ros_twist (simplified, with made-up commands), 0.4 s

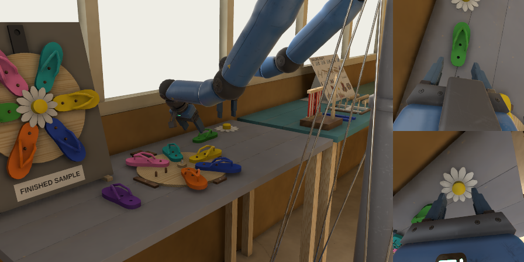R 652 -282 68, 0 0 -100, -40 -92 0, 60. L 618 -20 67, 6 -64 -77, -99 -10 0, 69. Base. Camera -380 1078 461, 64 -72 -27, -75 -67 -1

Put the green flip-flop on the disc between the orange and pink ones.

right_twist: {linear: {x: 0.000, y: 0.000, z: 0.000}, angular: {x: 0.00, y: 0.00, z: 0.00}}
right_gripper: {position: 0.060}
left_twist: {linear: {x: 0.005, y: -0.072, z: -0.088}, angular: {x: 0.00, y: 0.00, z: 0.00}}
left_gripper: {position: 0.069}
cmd_vel: {linear: {x: 0.000, y: 0.000}, angular: {z: 0.000}}
